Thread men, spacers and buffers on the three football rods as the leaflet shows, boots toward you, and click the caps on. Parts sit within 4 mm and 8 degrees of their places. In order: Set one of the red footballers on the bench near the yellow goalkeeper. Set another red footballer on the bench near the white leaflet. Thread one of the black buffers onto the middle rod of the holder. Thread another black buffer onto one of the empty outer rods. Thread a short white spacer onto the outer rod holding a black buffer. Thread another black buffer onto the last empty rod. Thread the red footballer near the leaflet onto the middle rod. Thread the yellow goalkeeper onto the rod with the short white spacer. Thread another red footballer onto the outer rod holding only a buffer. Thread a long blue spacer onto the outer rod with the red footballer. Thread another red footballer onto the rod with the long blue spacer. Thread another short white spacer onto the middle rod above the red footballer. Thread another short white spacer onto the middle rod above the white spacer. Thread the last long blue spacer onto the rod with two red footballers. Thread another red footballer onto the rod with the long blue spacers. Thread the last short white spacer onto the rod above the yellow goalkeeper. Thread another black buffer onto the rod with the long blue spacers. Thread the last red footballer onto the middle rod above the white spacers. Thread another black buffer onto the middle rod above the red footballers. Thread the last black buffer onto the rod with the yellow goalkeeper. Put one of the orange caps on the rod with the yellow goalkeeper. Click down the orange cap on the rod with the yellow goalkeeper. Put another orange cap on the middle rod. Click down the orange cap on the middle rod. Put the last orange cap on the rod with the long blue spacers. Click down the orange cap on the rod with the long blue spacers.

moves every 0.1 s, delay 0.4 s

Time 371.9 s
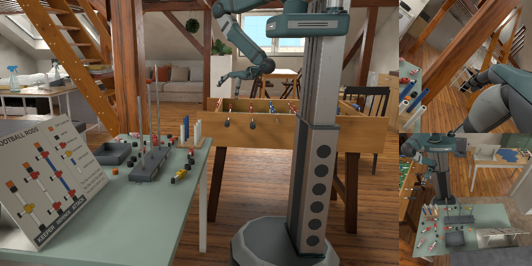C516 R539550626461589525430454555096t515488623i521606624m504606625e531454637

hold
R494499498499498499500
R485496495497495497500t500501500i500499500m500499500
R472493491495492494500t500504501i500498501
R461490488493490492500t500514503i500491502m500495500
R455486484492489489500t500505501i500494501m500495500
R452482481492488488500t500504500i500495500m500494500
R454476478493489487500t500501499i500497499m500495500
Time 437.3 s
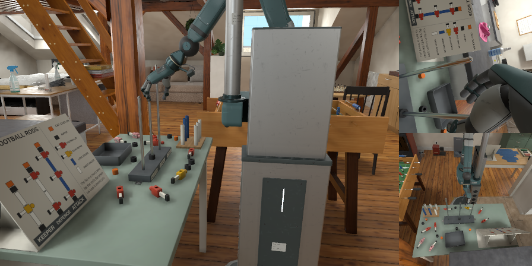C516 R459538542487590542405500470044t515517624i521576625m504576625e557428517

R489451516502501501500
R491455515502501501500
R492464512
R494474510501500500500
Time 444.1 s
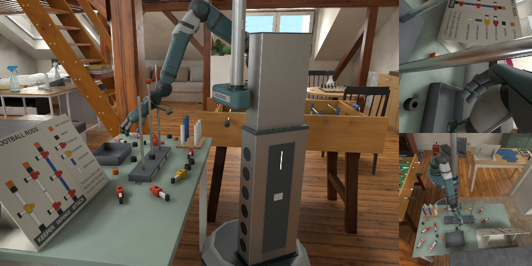C516 R428589565464587535432501427044t515517624i521576625m504576625e502462579

R500513499
hold
hold
hold
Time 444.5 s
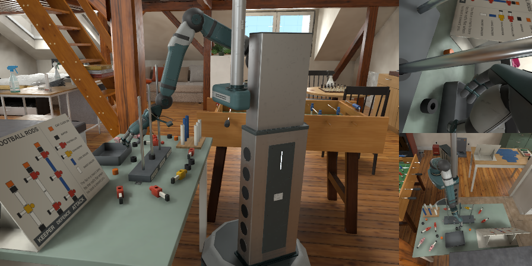C516 R428601565464587535432501427044t515517624i521576625m504576625e496472578

R500509500
R500519501499501501500
R500525501
R500527500500500500500t500506500i500495500m500495500
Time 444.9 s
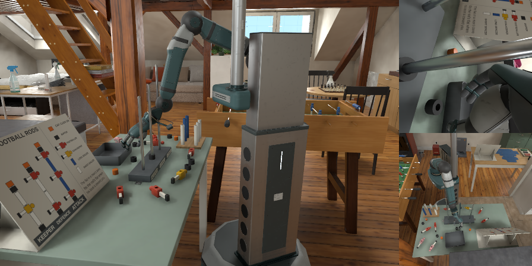C516 R428602565464587535432501427044t515517624i521576625m504576625e496473578

R501523500
R501517500i500495500
R500508500t500505500i500495500m500495500
Rt500504500i500495500
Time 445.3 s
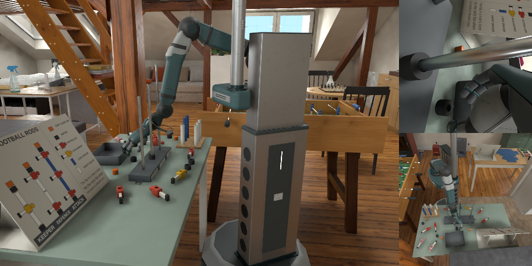C516 R428612565464587534431500427042t515518624i521576625m504575625e492481577

R501500499t500504500i500495500m500495500
Rt500504500i500495500m500495500
Rt500505500i500495500m500495500
Rt499500500i501500500m500495500
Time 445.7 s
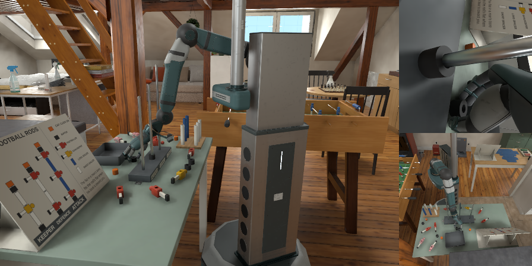C516 R428616565464587534431500427029t515525625i521569625m504569625e491485577

Ri500501500m500495500
Rt500507498i500496499m501499499
Rt501514497i499492498m501499499
Rt501512497i500493498
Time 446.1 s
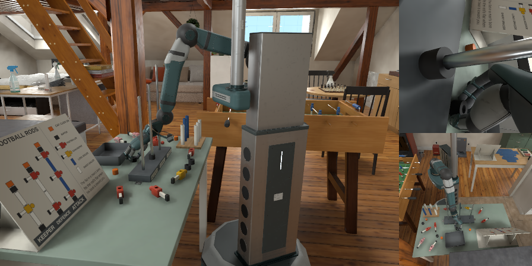C516 R428616565464587534431500427023t515527625i521565626m504564625e491485577

Rt501511497i500493498m500497499
Rt501511497i500492498
R500498500t501512497m500496498
R500489501
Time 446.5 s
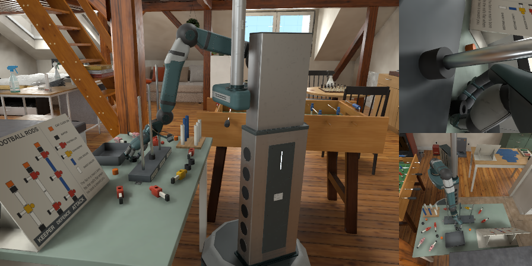C516 R428616565464587534431500427021t515528624i521565625m504564625e491485577

R500479501
R500471500i499491498
R500468500t502513497
R500467500
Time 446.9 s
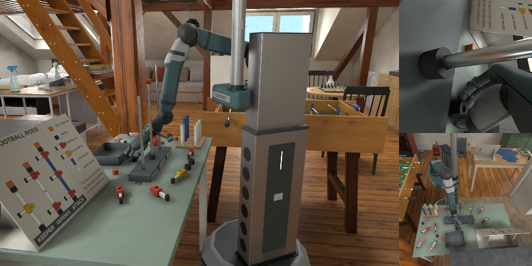C516 R428615565464587534431500427021t515529624i522565625m504564625e491483577

R500466501i499491497m500496499
R500466500t501514496i499490497
R500467500
R500467501
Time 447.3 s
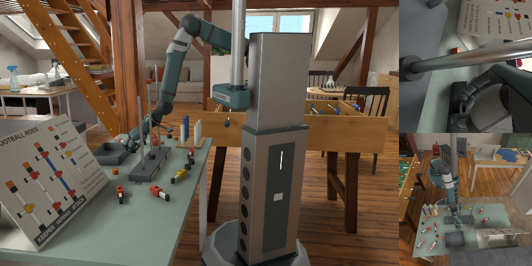C516 R428602565464587534431500427020t516529624i521565626m504564625e496472578

R500466501
R500467501t501515496i500489497
R500467500m500495498
R500467500
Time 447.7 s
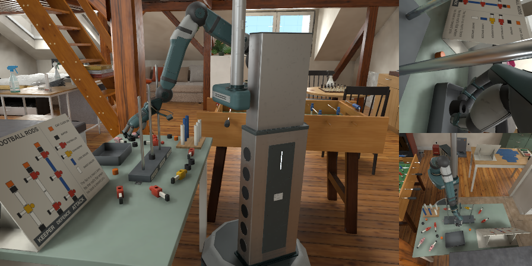C516 R428588565464587534431500427020t516529624i521565626m504563625e503461579

R500467501
R500466501
R500466501
R500467500
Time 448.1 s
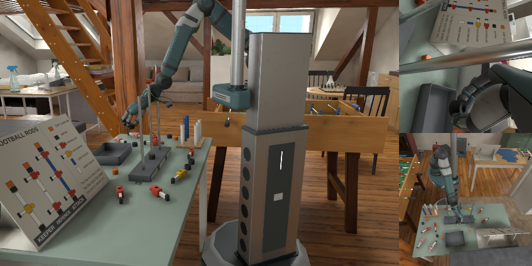C516 R429574565464587534431500427020t516529624i522564626m504563625e510452581

R500467500
R500467500
R500467501
R500466501
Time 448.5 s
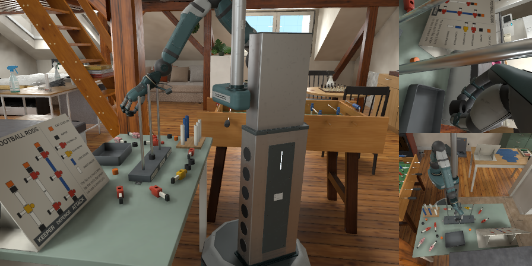C516 R429560565464587534431500427020t516529624i522564626m504563625e519444583

R500466501
R499465502
R499463505500501500500
R499460512500503500500
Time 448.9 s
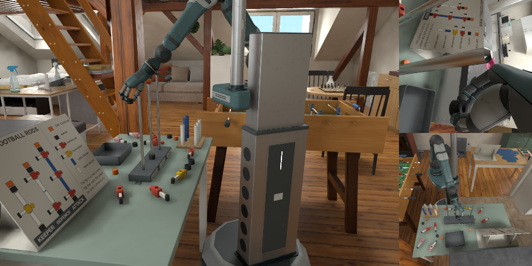C516 R429546565464587534431500427020t516529624i522564626m504563625e527438585

R498460517500504500500
R498466517500503500500
R498476514500503500500
R499488509
